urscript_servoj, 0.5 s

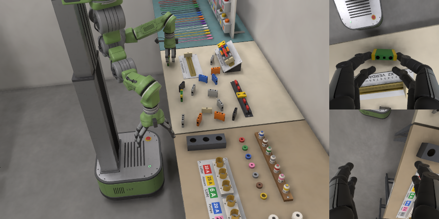R joints 69 -24 83 54 117 151 36, 220 -561 142, 0 0 -100, 98 22 0, 126, tips 18 -74 147, 18 74 147, -18 74 147, -18 -74 147. L joints 1 -39 54 94 127 139 25, 353 201 41, 0 0 -100, 19 98 0, 48, tips 18 32 147, 18 -32 148, -18 -27 147, -18 27 147. Torso joints 746. Base. Camera 256 -1462 1057, 1 76 -65, 99 -8 -7
servoj([1.2056, -0.4117, 1.4475, 0.9505, 2.0507, 2.6353, 0.6255]) # right
rq_move(0) # right
set_thumb([0.018, -0.074, 0.147]) # right
set_index([0.018, 0.074, 0.147]) # right
set_middle([-0.018, 0.074, 0.147]) # right
set_ring([-0.018, -0.074, 0.147]) # right
servoj([0.0142, -0.6880, 0.9420, 1.6429, 2.2103, 2.4251, 0.4394]) # left
rq_move(158) # left
set_thumb([0.018, 0.032, 0.147]) # left
set_index([0.018, -0.032, 0.148]) # left
set_middle([-0.018, -0.027, 0.147]) # left
set_ring([-0.018, 0.027, 0.147]) # left
set_torso([0.746])
set_base([0.000, 0.000, 0.0000])

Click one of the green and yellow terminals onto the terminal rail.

servoj([0.0107, -0.7046, 0.9729, 1.6440, 2.1876, 2.4562, 0.4203]) # left
rq_move(195) # left
set_thumb([0.018, -0.020, 0.116]) # left
set_index([0.018, 0.033, 0.097]) # left
set_middle([-0.018, 0.033, 0.106]) # left
set_ring([-0.018, -0.033, 0.106]) # left
set_base([0.000, 0.000, 0.0002])
